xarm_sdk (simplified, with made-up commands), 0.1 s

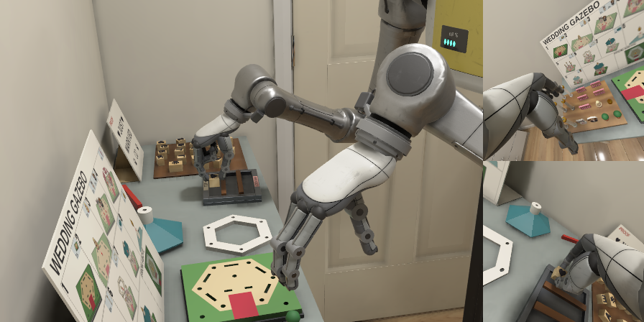R 471 -405 65, 0 0 -100, 94 -35 0, 9, tips 16 32 134, 16 67 135, 7 49 68, -11 47 60. L 552 200 218, 0 0 -100, -100 0 0, 104, tips 9 10 133, 25 -112 135, 6 -113 135, -11 -113 131. Base. Camera 866 688 596, -36 -84 -39, -91 41 -5
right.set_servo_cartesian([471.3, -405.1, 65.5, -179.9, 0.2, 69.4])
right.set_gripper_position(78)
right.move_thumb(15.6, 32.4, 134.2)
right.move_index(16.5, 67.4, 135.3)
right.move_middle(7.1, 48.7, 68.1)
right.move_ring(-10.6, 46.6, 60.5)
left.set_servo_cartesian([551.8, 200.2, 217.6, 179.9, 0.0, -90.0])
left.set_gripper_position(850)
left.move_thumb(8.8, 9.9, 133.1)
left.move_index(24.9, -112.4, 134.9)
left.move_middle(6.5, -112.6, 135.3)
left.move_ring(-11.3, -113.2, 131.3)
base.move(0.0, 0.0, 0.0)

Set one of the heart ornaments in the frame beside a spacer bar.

right.set_servo_cartesian([470.9, -405.8, 59.7, -179.8, 0.2, 68.9])
right.set_gripper_position(0)
right.move_thumb(16.4, 44.3, 131.0)
right.move_index(18.3, 56.7, 132.4)
right.move_middle(7.0, 48.8, 68.1)
right.move_ring(-10.6, 46.0, 60.6)
left.set_servo_cartesian([551.9, 200.3, 217.5, 179.9, 0.0, -90.0])
base.move(0.1, 0.2, 0.0)
